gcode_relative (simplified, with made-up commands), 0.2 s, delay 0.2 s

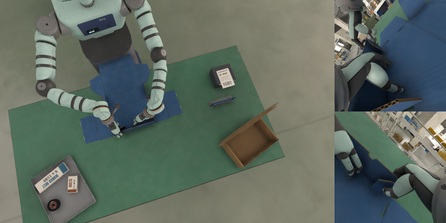R 655 -97 55, 0 13 -99, 100 -1 0, 18, tips 13 27 102, 17 59 104, 3 56 104. L 633 34 15, 1 -1 -100, -16 99 -1, 66, tips 13 0 105, 18 -79 105, 4 -79 105. Base. Camera 932 77 1259, -23 9 -97, 37 93 0

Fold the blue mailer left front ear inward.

T1 G91 G1 X0.8 Y0.7 Z-0.1 A0.2 B0.1 C-0.5 S0.0
T1 M100 (thumb) -0.4 3.6 -1.0
T1 M100 (index) 0.0 -3.0 -0.8
T1 M100 (middle) 0.1 -2.9 -0.5
T2 G91 G1 X0.0 Y0.0 Z0.0 A0.0 B0.0 C0.0 S51.3
T2 M100 (thumb) -0.1 -0.9 -0.7
T2 M100 (middle) -0.2 -1.0 -1.3
